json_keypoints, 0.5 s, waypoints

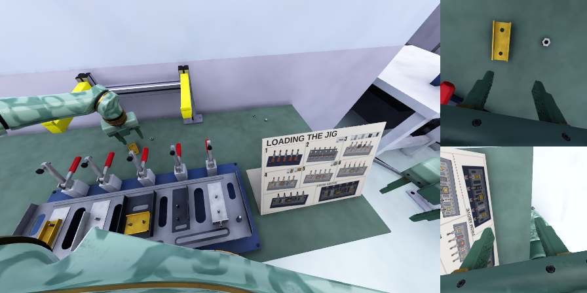R 324 -414 214, -1 -1 -100, -86 -52 1, 62. L 476 456 113, 11 9 -99, 63 -77 0, 58. Base. Head 10 52. Camera 132 13 590, 61 11 -79, 17 -98 0
{"right": {"points": [325.1, -413.4, 334.1, 359.2, -393.2, 213.7, 289.4, -435.4, 214.5]}, "left": {"points": [463.4, 445.4, 232.2, 501.1, 425.6, 113.4, 451.5, 486.4, 113.4]}, "base": [0.0, 0.0, 0.000], "head": [0.175, 0.907]}

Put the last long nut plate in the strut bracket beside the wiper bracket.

{"right": {"points": [325.6, -413.6, 333.7, 359.6, -393.4, 213.2, 289.7, -435.5, 214.1]}, "left": {"points": [475.0, 496.7, 165.2, 517.5, 484.5, 47.0, 460.0, 537.8, 46.8]}}
